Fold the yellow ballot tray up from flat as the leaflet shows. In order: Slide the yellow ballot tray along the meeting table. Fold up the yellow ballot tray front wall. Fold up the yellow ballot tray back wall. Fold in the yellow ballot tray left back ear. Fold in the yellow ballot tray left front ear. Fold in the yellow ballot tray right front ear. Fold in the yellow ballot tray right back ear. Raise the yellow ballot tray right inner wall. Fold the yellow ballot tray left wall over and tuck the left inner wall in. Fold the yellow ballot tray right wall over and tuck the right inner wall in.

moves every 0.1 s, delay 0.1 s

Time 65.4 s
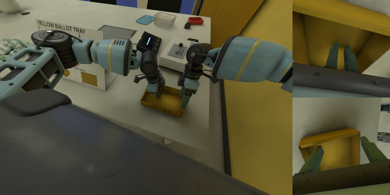C558 R544599307493595471477470407082e593525264 L519612323530595490533500594019e427545324

R513465488516498497500 L487457501500500503500
R519467488513496498507e525467471 L479458500501501506540
R519474490509496499500 L471459498502502510530
R515482492506497499500 L466461496502502512531e487471496
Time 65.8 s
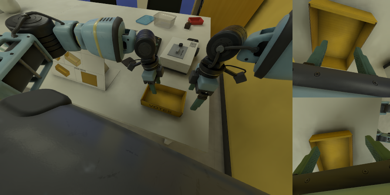C558 R550586302497599490479489403101e601513255 L512596323524597491534500594066e423537324

R509490496 L469469497501501511500e489475496
L476479498501501509500
L486490499
L496496500500501502500
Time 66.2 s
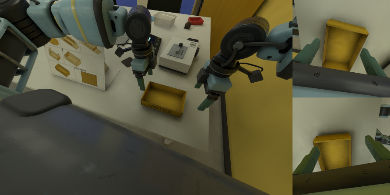C558 R553582301498600493481493402101e605509250 L500584322510599493535503594089e418527322

hold
hold
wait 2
L500500499
R499500499 L500500498
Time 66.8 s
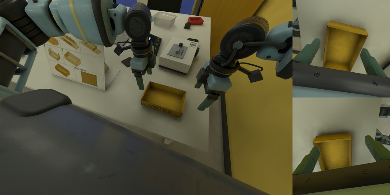C558 R553582301498600493481493402101e605509250 L500583322509599493536504593089e418526322

hold
hold
hold
hold
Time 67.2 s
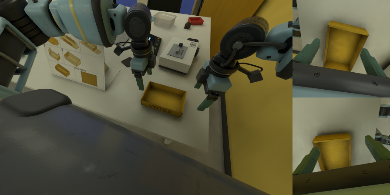C558 R553582300498600493481493402101e605509250 L500583321509599493536504593089e418526322

hold
hold
hold
hold
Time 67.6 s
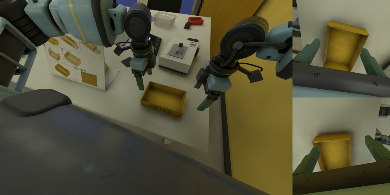C558 R553582300498600493481493402101e605509250 L500583321509599493536504593089e418526322

hold
hold
hold
hold
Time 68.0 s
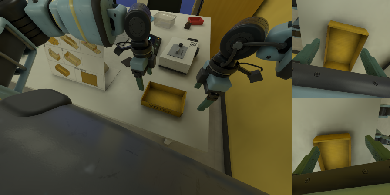C558 R553582300498600493481493402101e605509250 L500583321509599493536504593089e418526322

done
